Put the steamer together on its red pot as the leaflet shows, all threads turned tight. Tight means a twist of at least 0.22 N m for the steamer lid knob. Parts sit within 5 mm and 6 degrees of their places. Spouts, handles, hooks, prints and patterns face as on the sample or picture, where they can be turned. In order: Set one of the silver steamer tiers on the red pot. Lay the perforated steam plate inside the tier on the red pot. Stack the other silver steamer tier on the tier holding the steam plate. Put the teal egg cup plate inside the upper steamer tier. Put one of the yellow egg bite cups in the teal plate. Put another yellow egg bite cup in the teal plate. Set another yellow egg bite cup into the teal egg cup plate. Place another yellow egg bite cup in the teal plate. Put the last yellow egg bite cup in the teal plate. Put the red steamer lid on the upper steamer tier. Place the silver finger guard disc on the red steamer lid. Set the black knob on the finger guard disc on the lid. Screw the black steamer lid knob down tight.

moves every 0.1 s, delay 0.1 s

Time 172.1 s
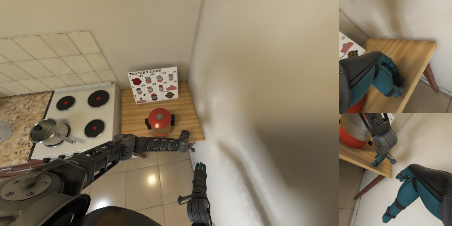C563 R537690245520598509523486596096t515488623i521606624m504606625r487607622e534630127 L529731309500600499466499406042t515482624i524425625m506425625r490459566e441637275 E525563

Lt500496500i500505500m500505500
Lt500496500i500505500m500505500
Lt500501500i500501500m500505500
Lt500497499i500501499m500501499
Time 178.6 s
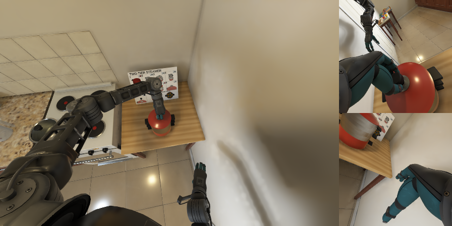C563 R537690245520598509523486596096t515488623i521606624m504606625r487607622e534630127 L479674335502600500478500598028t516476624i524432625m506433625r489457555e411604304 E525563

L500501498500540501500t499479494
L501501498500522501500
hold
hold
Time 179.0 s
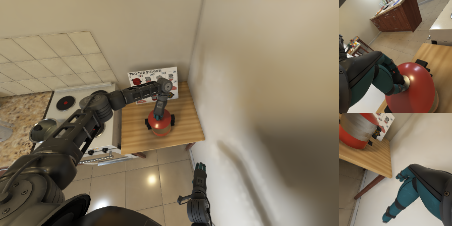C563 R537690245520598509523486596096t515488623i521606624m504606625r487607622e534630127 L479674334501600500530500595028t516476624i524432625m506433625r489457555e421603306 E525563

L501500499500498500500t499483496i498509498m500508498
L501500500500495500500t499493499i499504499m500503499
L501500501500485500500t500501500i500499500m500499500
L501500502500473500500t501503500i500497500m500497500e486501498
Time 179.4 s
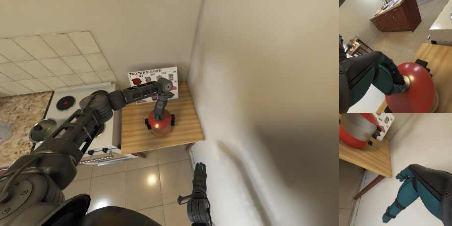C563 R537690245520598509523486596096t515488623i521606624m504606625r487607622e534630127 L479674334501600500528500596029t515476624i524432625m506433625r489457555e421603306 E525563

L499500501500459500500t501504500i500495500m500496500
L499500501500448500500t501506500i500494500m500493500r500502504
L498500501499443500500t500503500r501503506
L498499501499442500500m500497500r501502507e448500483
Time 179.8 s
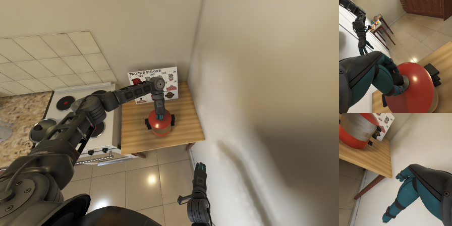C563 R537690245520598509523486596096t515488623i521606624m504606625r487607622e534630127 L479674335501600501475499597039t515481624i524427625m506428626r489457556e411605304 E525563

L498498500500442499500r500501506
L498498500500442499500r500500504
L499498499500447499500r500500503
L500499499500452499500
